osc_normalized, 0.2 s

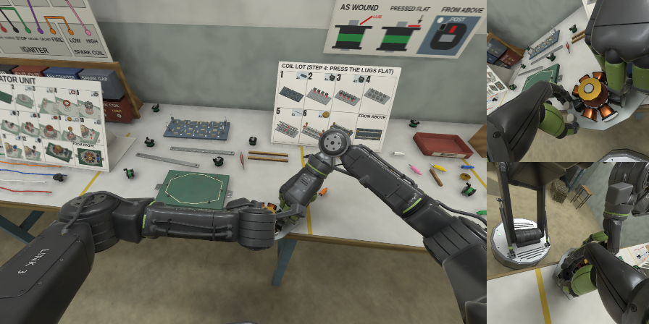R 400 -185 842, 1 1 -100, -56 83 0, 20, tips 15 27 125, 25 62 127, 6 64 126, -10 41 66, -21 39 60. L 389 -40 823, 0 0 -100, -97 -23 0, 45, tips 15 -17 125, 24 -77 126, 6 -76 126, -10 -40 66, -22 -39 60. Base. Head -6 46. Camera 103 -10 1376, 69 -7 -72, -10 -100 0

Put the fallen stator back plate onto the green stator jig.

[0.000, 0.000, 0.000, 0.000, 0.000, 0.000, 0.91, 0.006, 0.075, -0.012, -0.009, -0.006, -0.014, 0.000, -0.006, -0.010, 0.000, 0.000, -0.007, -0.001, 0.000, -0.007, 0.000, 0.000, 0.000, 0.000, 0.000, 0.000, 0.44, 0.000, -0.013, 0.000, 0.000, 0.027, 0.000, 0.000, -0.024, -0.005, 0.000, 0.000, 0.000, 0.000, 0.000, 0.000, 0.000, 0.000, 0.000, 0.000, 0.000]
